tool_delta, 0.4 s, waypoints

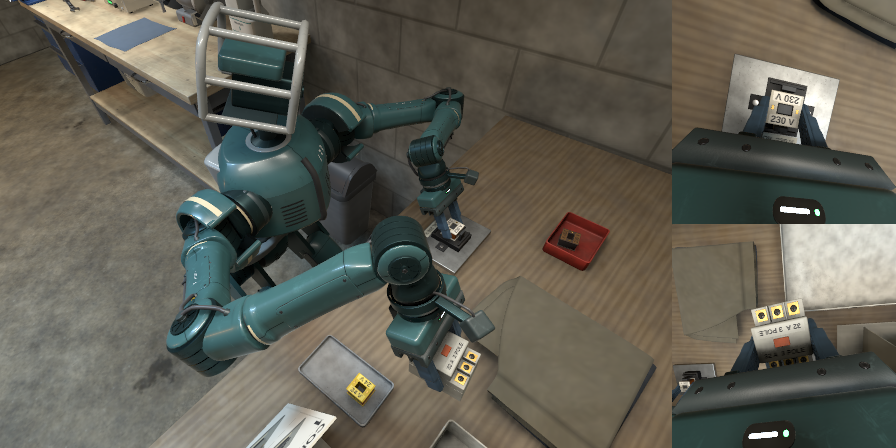R 111 548 231, 31 92 -23, -58 -1 -82, 58. L 228 747 644, 34 89 -32, -68 0 -73, 39. Base. Camera 796, -5 74 67, 100 7 0

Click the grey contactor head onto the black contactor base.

R500500499500500500490 L497500505500500500490
